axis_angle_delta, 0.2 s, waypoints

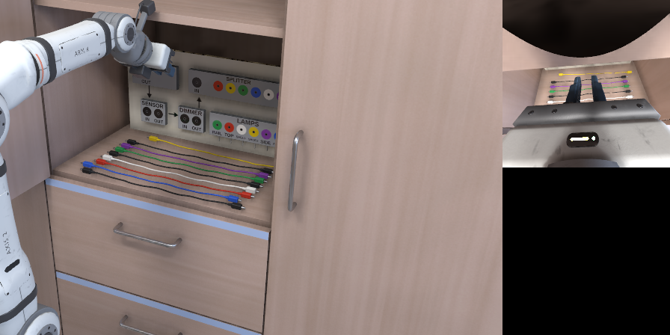R 584 -1 283, 84 -1 -54, -1 -100 1, 19. Base. Camera -530 -619 655, 85 31 -43, 36 -93 5

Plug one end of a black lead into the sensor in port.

position: 0.4 0.5 -0.8; rotation: -0.31 0.95 -0.01 0.1
base: 0.0 0.0 0.0
